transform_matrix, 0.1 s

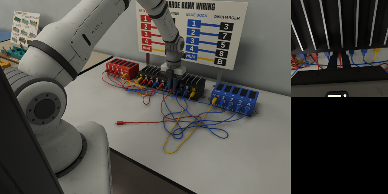R 473 -453 810, -1 1 -100, -71 -70 0, 12. Base. Camera -309 -173 1316, 82 -15 -56, -21 -98 -4
matrix: 0.703 -0.711 -0.007 0.473 -0.711 -0.703 0.013 -0.453 -0.014 -0.004 -1.000 0.810; gripper: 0.012
base: 0.000 0.000 0.000

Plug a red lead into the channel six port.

matrix: 0.703 -0.711 -0.004 0.479 -0.711 -0.703 0.010 -0.459 -0.010 -0.004 -1.000 0.811; gripper: 0.000
